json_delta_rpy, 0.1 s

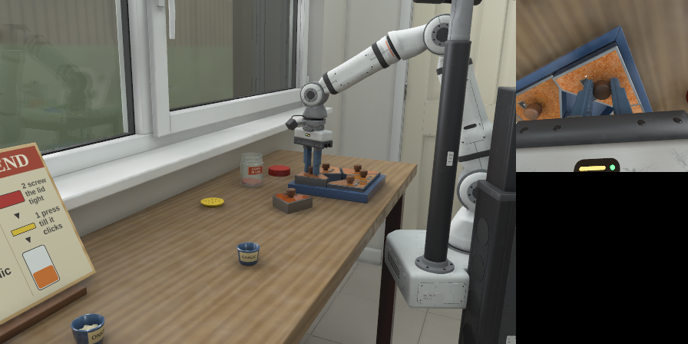R 239 426 65, 0 0 -100, 72 69 0, 23. Base. Camera -1159 552 415, 97 2 -25, 3 -100 1

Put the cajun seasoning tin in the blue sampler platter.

{"arm": {"position": {"x": -0.2, "y": 1.0, "z": -2.5}, "grip": 0.11}}
